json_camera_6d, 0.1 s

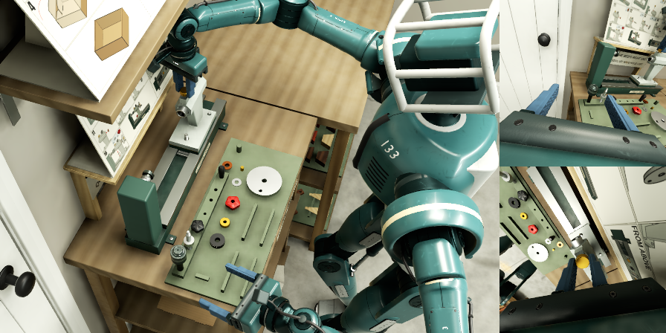R -159 -190 1444, -4 59 81, -82 -48 31, 24. L -64 248 1215, -82 -28 49, 54 -66 53, 86. Base. Camera 1324, 4 -59 -80
{"right": {"position": [-0.159, -0.190, 1.444], "rotation": [-0.573, 0.649, -0.500, -0.819, -0.481, 0.315], "gripper": 0.024}, "left": {"position": [-0.064, 0.248, 1.215], "rotation": [-0.176, -0.700, -0.692, 0.539, -0.657, 0.528], "gripper": 0.086}, "base": [0.000, 0.000, 0.000]}

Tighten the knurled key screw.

{"right": {"position": [-0.160, -0.189, 1.443], "rotation": [-0.146, 0.796, -0.588, -0.989, -0.140, 0.056], "gripper": 0.039}, "left": {"position": [-0.064, 0.249, 1.215], "rotation": [-0.176, -0.700, -0.692, 0.539, -0.657, 0.527], "gripper": 0.086}, "base": [0.000, 0.000, 0.000]}
